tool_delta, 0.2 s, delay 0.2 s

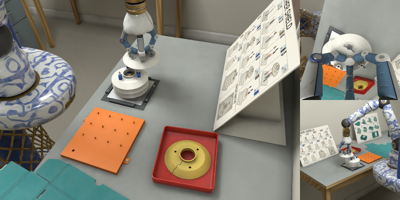R -56 495 728, 1 100 -1, 92 -1 -39, 20, tips 0 -19 132, 15 9 132, -16 8 132. Base. Camera 614, -4 69 72, 100 6 0

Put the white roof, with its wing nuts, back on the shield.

R456476502501499502486t500502499i496498498m503499498 B500500500
